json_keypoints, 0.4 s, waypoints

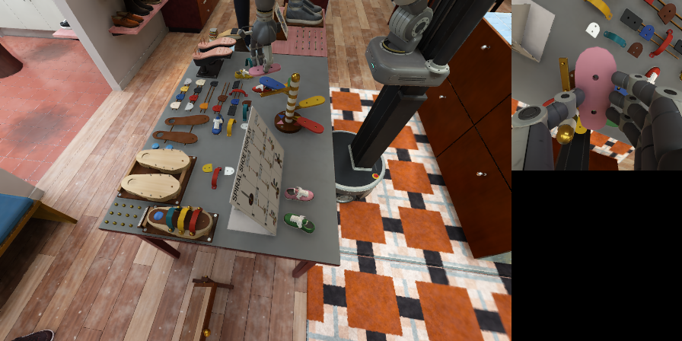R 663 171 333, 0 -1 -100, 39 -92 1, 35, tips 0 -30 176, 30 29 178, 0 28 178, -30 26 177. Base. Camera 616 1067 858, 6 -54 -84, -100 -8 -1
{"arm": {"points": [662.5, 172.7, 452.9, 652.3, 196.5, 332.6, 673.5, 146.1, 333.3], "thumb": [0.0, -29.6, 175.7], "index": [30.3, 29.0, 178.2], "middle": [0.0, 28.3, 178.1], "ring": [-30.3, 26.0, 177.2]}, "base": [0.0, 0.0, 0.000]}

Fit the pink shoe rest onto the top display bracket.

{"arm": {"points": [663.3, 182.5, 456.3, 655.6, 199.7, 336.2, 671.0, 163.5, 336.5], "thumb": [0.0, -13.5, 170.4], "index": [30.3, 19.9, 175.5], "middle": [0.0, 20.3, 175.5], "ring": [-30.3, 21.1, 175.6]}, "base": [-0.3, 0.0, 0.000]}
